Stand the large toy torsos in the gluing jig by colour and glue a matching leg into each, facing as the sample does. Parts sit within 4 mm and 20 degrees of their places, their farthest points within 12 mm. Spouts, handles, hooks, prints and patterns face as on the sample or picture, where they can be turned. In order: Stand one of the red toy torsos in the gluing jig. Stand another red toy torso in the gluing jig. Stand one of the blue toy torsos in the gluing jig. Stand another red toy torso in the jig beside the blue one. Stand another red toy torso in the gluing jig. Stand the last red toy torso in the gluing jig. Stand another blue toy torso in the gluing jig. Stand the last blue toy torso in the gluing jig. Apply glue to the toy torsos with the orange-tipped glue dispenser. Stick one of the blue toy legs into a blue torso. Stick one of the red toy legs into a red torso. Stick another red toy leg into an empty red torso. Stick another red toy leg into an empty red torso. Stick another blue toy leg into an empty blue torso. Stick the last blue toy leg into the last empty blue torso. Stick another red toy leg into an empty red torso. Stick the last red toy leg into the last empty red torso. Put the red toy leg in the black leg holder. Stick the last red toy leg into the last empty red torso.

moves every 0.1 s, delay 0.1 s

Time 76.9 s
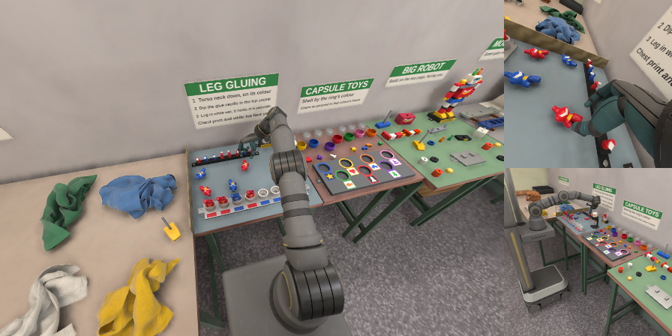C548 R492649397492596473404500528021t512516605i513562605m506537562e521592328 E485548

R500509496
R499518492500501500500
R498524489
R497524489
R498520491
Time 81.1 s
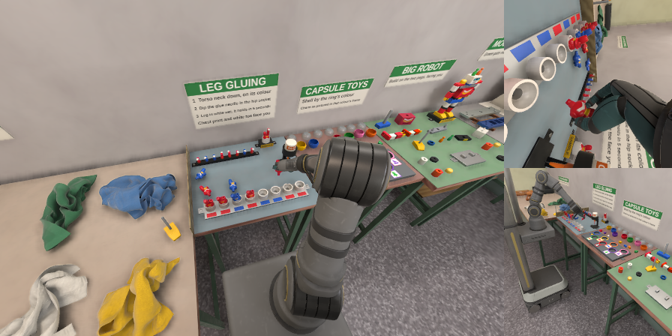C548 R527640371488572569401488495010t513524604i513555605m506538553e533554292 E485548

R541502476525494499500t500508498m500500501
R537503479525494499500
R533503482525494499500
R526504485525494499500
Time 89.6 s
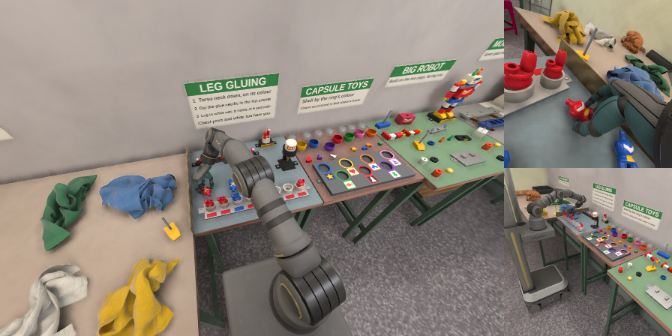C548 R451659359516596477418500443021t512517604i512563605m505536562e499592321 E485548

Ri500495500
Rt500505500i500495500
Rt500504500i500495500
Rt500504500i500495500
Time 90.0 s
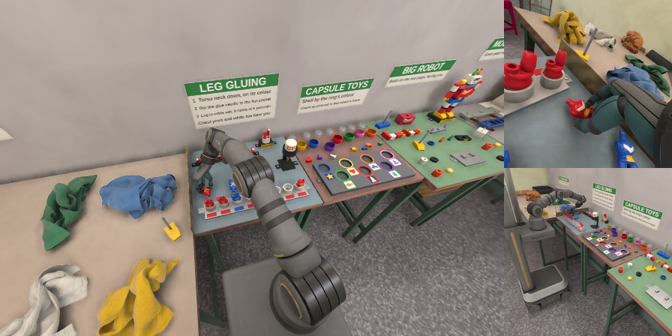C548 R451659359516596477418500443012t512522605i513558605m505536562e499592321 E485548

Rt501502499i501496499
Rt501508498i501492498m500500499
Rt501513496i502487496m500500497
Rt501514496i502487496
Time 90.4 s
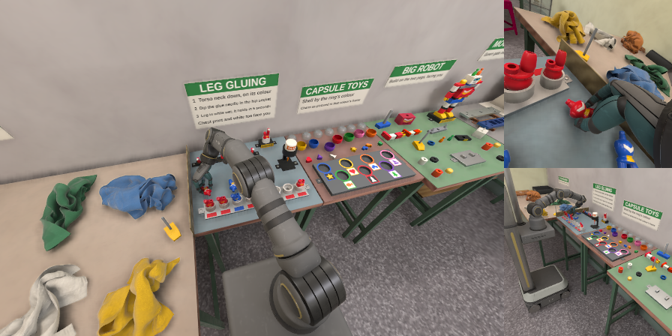C548 R451659359516596477418500443010t513523605i513556605m505536562e499592321 E485548

R500496500t501509498i501491498m500500497
R500490500t501507498i501493498m500500497
R501478499502500501500
R501465499507501503500m500500497
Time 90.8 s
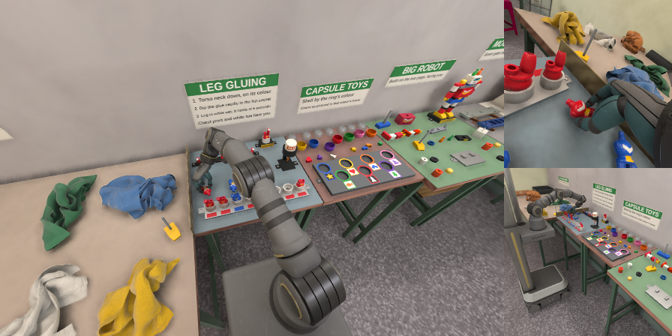C548 R451658359516596477418500443009t513525604i513556605m505536558e499591321 E485548

R504454499512502506500
R508450499517503508500
R516452500520503509500m500501498
R525458501521504510500t501508498i501492498
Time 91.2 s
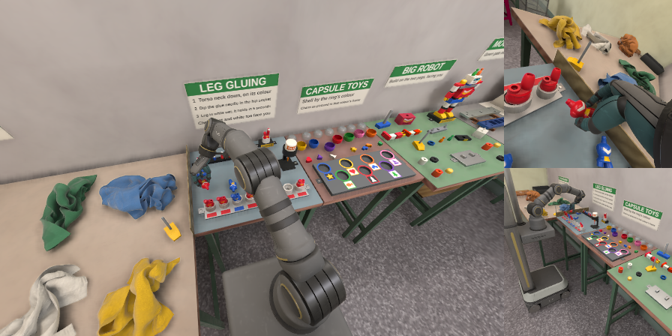C548 R452644359509599490416502445009t513524604i513556605m505536555e503574312 E485548

R535467502522504510500t501510498i501490498
R543478504522504510500t501511497i501489497
R548487505522504510500t501513496i501487496m500501499
R550494505522504510500t502514496i502485496
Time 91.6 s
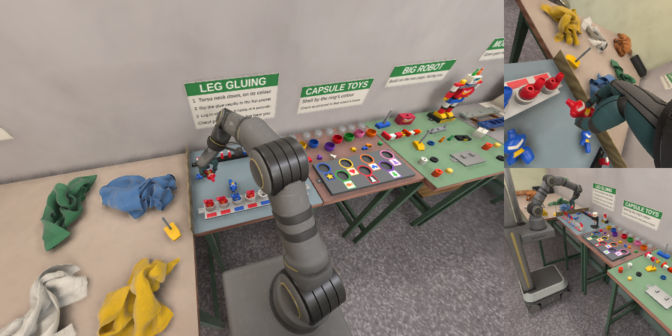C548 R461634360499599512414505449009t513525604i513556605m505537554e511562302 E485548

R551498505522504510500t502516495i503484495
R551500506522504510500
R551501506522504509500
R551502506522504509500
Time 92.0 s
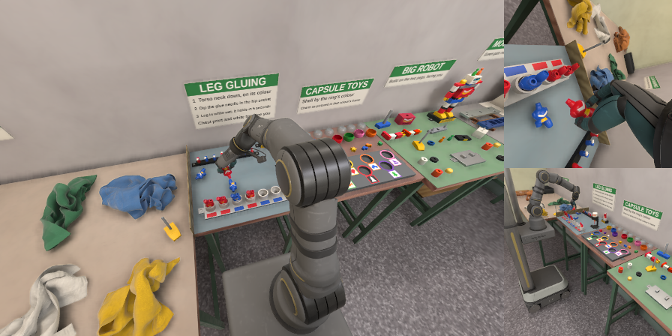C548 R478633363488591539411507456009t513525604i514555605m505538553e522553289 E485548

R551502506523504509500
R551502507523503510500
R551502507523503510500
R550502507522504510500t501513496i500487496
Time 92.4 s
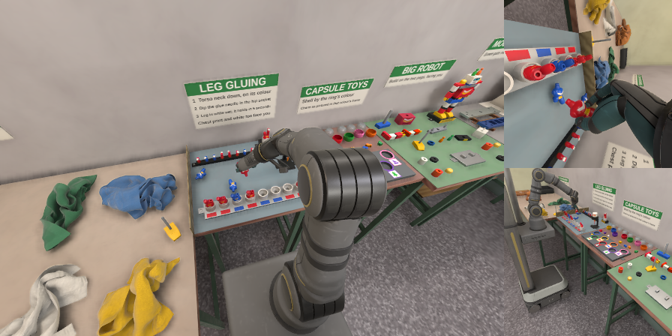C548 R494633366481577561408507461009t513525604i514555605m505538553e527551284 E485548

R550502508522504510500t502515495i501485495
R550502508523504510500t501513496i501487496
R550503508523504510500t501508498i501492498
R550503508523504510500t501506498i501493498
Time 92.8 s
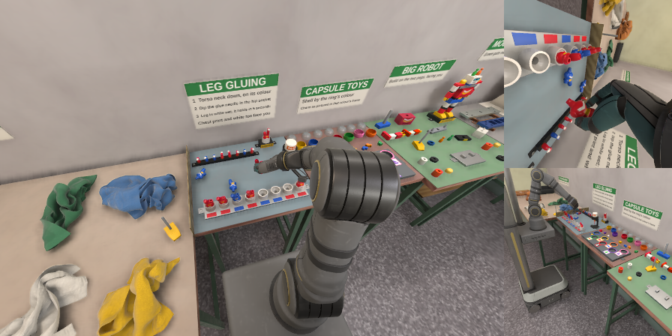C548 R508633368476560576406505466009t513525604i513555605m505538553e529551285 E485548

R548503508523504510500
R544503508523504510500
R536502506521504509500
R527502504518504507500
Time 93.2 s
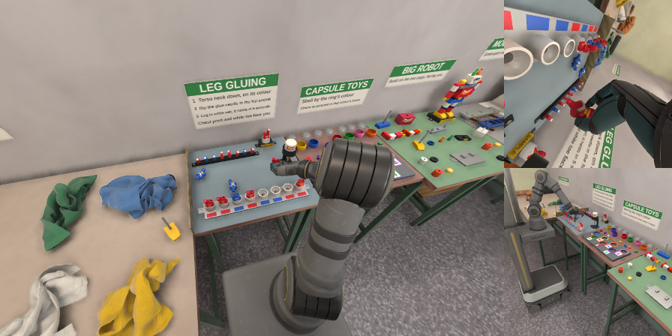C548 R523633371474536589404502471010t513524604i513555605m505538553e534554293 E485548

R517501502513503505500
R509501501508502503500
hold
R501500501
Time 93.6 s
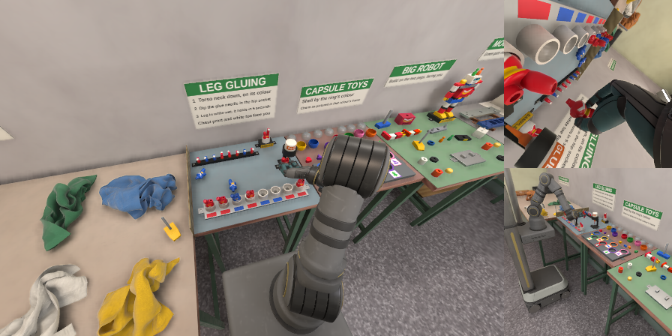C548 R530633372475519595403500475010t513524604i513555605m505538553e538558299 E485548

hold
hold
B495500500
B483500500
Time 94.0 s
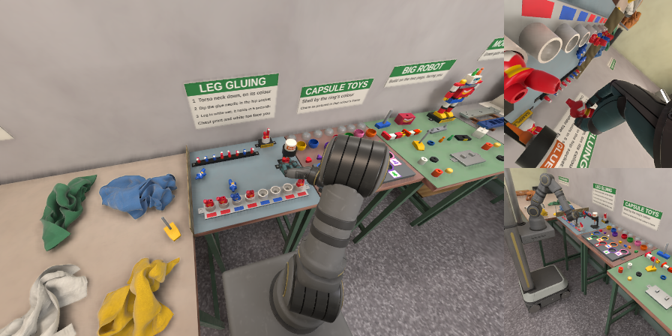C548 R531633372476518595403500475010t513524604i513555605m505538553e538558299 E485548

B470500500
B463500500
B468500500
Rt500508499m500499501 B483500500
